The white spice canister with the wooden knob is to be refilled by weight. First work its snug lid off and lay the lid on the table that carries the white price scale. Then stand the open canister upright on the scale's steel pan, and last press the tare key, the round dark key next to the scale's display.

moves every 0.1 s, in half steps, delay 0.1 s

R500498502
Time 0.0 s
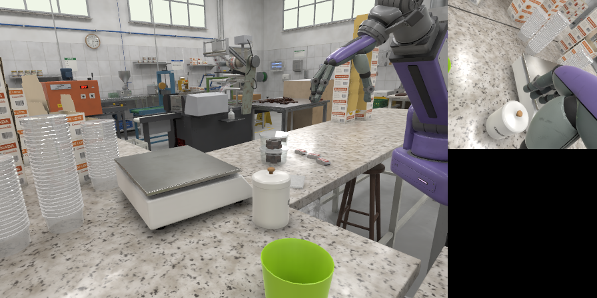C515 R566516409500600500400500507093t515490622i521603619m504605623r487605619l472601598e610480423

R491506511500504500500t500504500i500497501m500496500r500496500l500498501
R474518521500512500500t500507500i500494502m500493500r500493500l500495503
R454532534500520500500t500510500i500491503m500490500r500490500l500493504
R439546546500526500500t500510500i500490503m500489500r500490500l500494503
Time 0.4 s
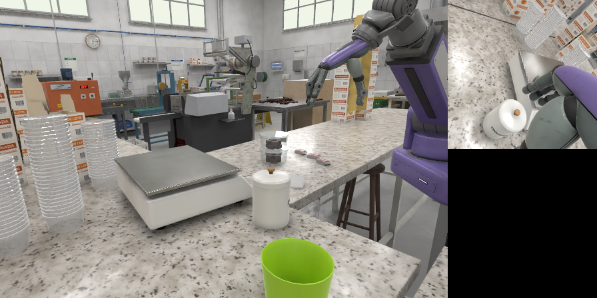C515 R562518412500600500401500513089t515495622i521599620m504600623r488600620l472598600e608482424

R432554553500530500500t500511500i500489502m500489500r500489500l501493503
R428556555500532502500t500511500i500489501m500489500r500489500l501492503
R428558553500532502500t500510500m500494500r500490500l501491503
R430564553500532502500i500494500m500495500r500496500l500496501
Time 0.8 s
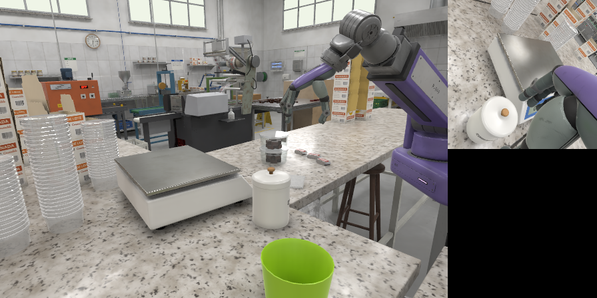C515 R547531423501600500406501535062t515508622i521585623m504586623r488586620l472589604e595490427

R437566548500530502500t500498500i500498500m500499500r500497500l500496501
R443570543500526502500t500504499i500493500m500496499
R458564533502518502500t500497500i500499500m500498500l500501500
R478550519502510502500t500501500m500498500l500501500
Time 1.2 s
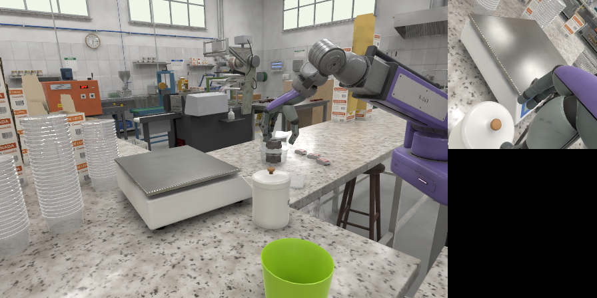C515 R533546432501600500415501553053t515513622i521579623m504583623r488582620l472584606e582502430

R493530509500504502500t500503500i499500500l500499500
Rt501513499i500494500m500497500
Rt500501500i500501500m500499500
Rm500501500l500498501
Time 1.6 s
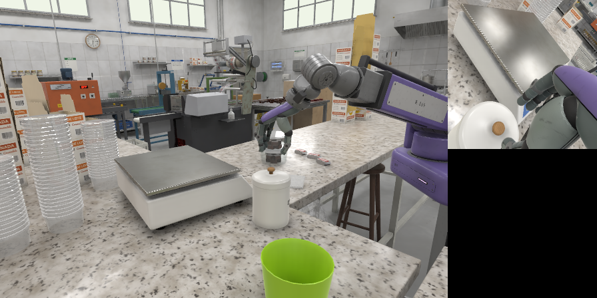C515 R532551434500600500417500556045t516519622i521577623m504580623r488582620l472583606e579508431

Rm500501500
Rm500501500
Rl500501500
R502498504
hold
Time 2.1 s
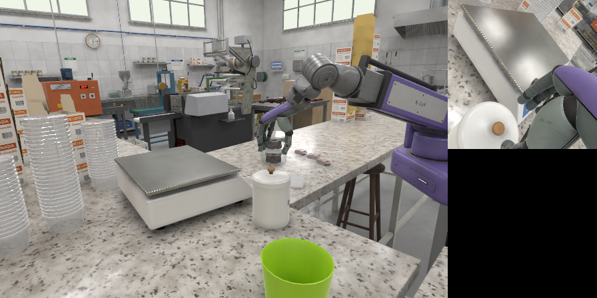C515 R532551434500600500417500556053t515514622i521581623m504581623r488582620l472582606e579508431

R500496504
hold
hold
R502516502t500502500i500497500m500498500r500498500l500498500
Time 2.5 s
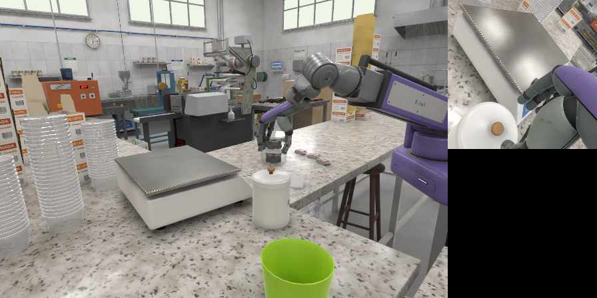C515 R531551434500600500417500556053t515514622i521581623m504582623r488582620l472583606e579508431

R500534500t500505500i500494500m500495500r500495500l500495501
R500542498m500495500r500492500l500495501
R500540500t500507500i500495500m500495500r500495500l500493501
R500534502t500506500i500496500m500495500r500495500
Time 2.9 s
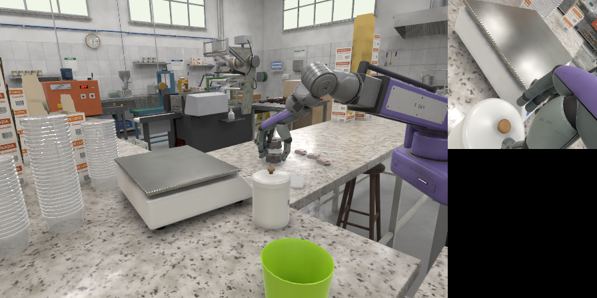C515 R531557433500600500417500556045t515517622i521576623m504577623r488577620l472579607e579513431

R502528502t500501500i500496500m500495500
R502524502t500501500
R502522502i500501500m499500500
R500512502t500508499i500497500m500499500
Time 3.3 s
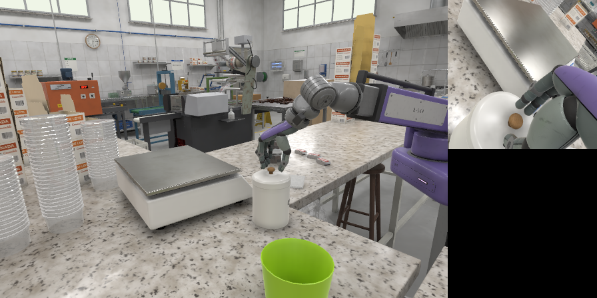C515 R531564433500600500417500556035t515521622i521572623m504572623r488573620l472574607e579519431

Rt500501500i500499500
Rt500505499i500498500m500498500
Rt500501500i500499500r500497500l500495500
Rt500504500i500496500m500496500r500494500l500492500
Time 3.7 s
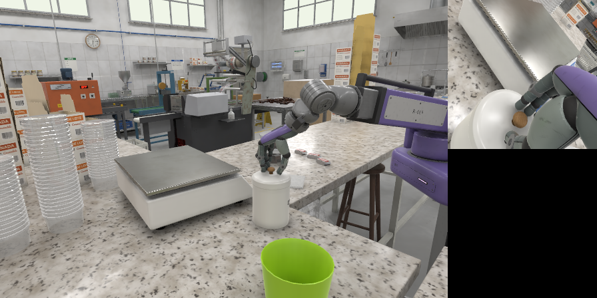C515 R531566433500600500417500556031t515525622i521570623m504571623r488572620l472574607e579520430

Ri500496500m500495500r500494500l500492500
Rt500504500i500495500m500495500r500494500l501494500
Rt500504500i500495500m500495500r500494500l501496500
Ri500495499m500495500r500494500l500496500
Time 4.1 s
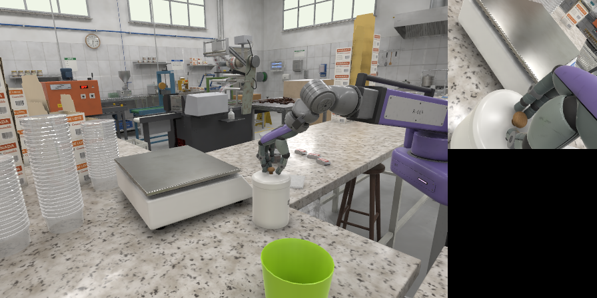C515 R531566433500600500417500556022t515529622i521566623m504566623r488566620l472565608e579520431

Rt500504500i500499500m500495500r500494500l500497500
Rt500504500i500501500m500495500r500494500l500497500
Rt500507497i500496499m500499499r500498500
Rt501515494i500489497m501496497
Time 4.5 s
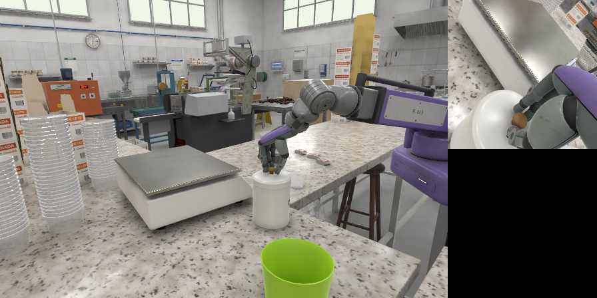C515 R531566433500600500417500556016t515532622i521565623m504562624r488558620l472561608e579520431

Rm501495497
R502498502t501514495i499490498m500493498r500499500l500499500
hold
hold
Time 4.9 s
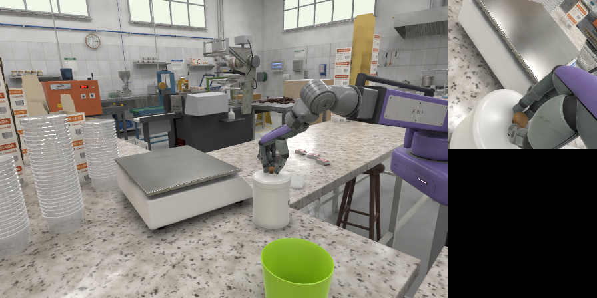C515 R531566433500600500417500556013t515534621i522563623m504562623r488558620l472560608e579520430

Rt502514495
hold
R502492502
R502486502
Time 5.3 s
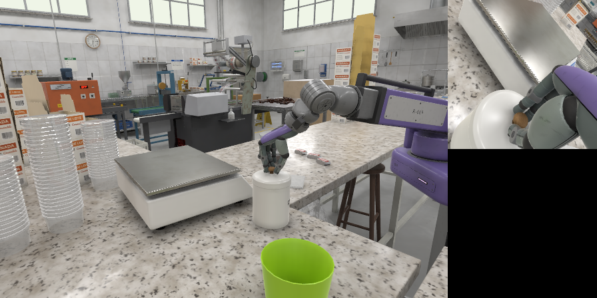C515 R531566433500600500417500556013t515534621i521562623m503561623r488557620l472559608e579520430

R502482502
R500482504
R500476504
R502470502t502517493i500490497
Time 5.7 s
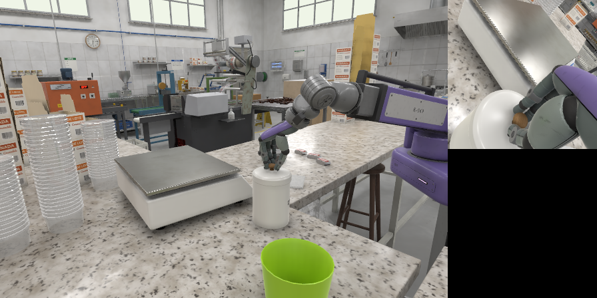C515 R531563433500600500417500556013t515533621i521562623m503561623r488557620l472559608e579518430

R502464502t502520492i500489497m501494497
R500462502t503522491i499487497m501493497
R500474504t502521491
Rt502521491i499485496m501491496r500499500l500499500
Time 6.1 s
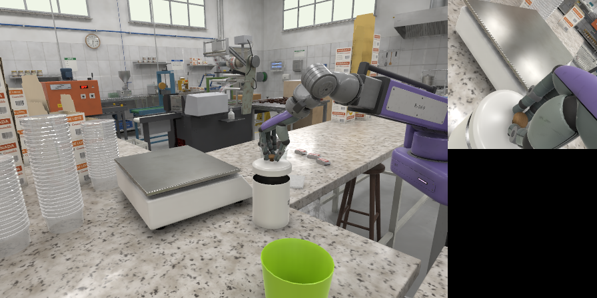C515 R531556433500600500417500556012t515534621i522562623m504562623r488557620l472559608e579512430

Ri499486496
hold
R500498498
R490498483
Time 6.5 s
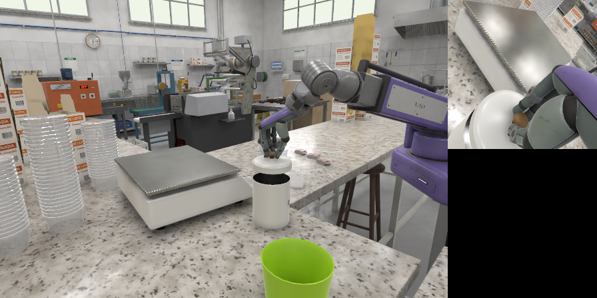C515 R531555433500600500417500556012t515534621i521561623m504561623r488556620l472558608e579511430

R478498464
R463498444
R453500429
R448504420
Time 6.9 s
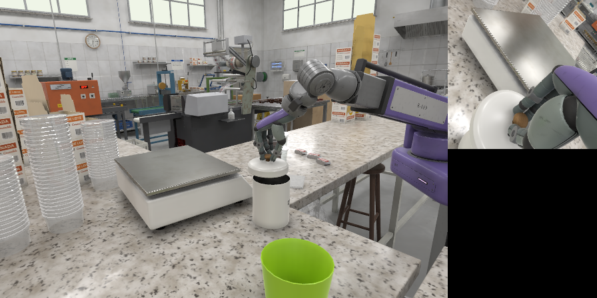C515 R526555426500600500417500556012t515534621i521561623m504561623r488556620l472558608e573511423

R446510420
R448524424
R453540427
R462560438
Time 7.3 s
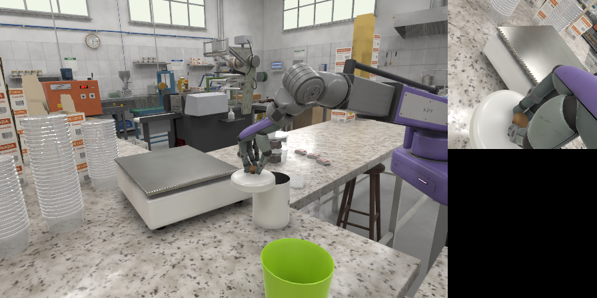C515 R514558408501600501417500556012t515534621i521561623m504561623r488556620l472558608e561513407

R470576453
R480588468
R488592481
R495588495
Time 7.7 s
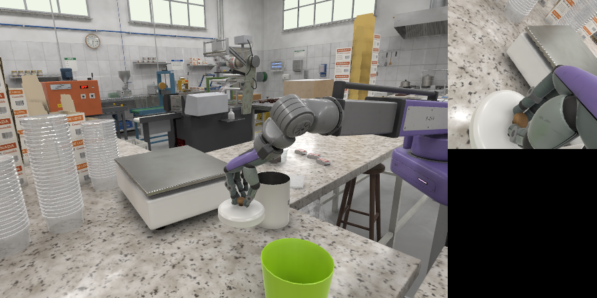C515 R507575396501600500417500556012t515534621i521561623m504561623r488556620l472558608e553526397

R500578500
R502556502
R502536502
R502526504
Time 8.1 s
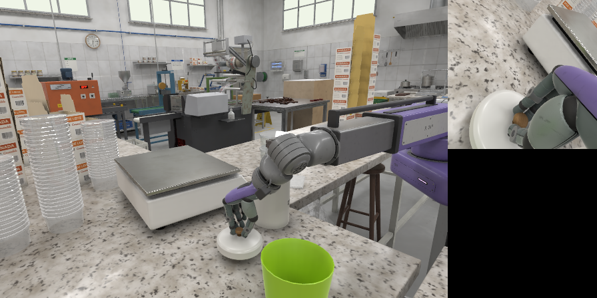C515 R506592395500600500417500556012t515534622i521561623m504561623r488556620l472558608e552541396

R502518504t502515494i500491498m500494498
R502508502
hold
hold
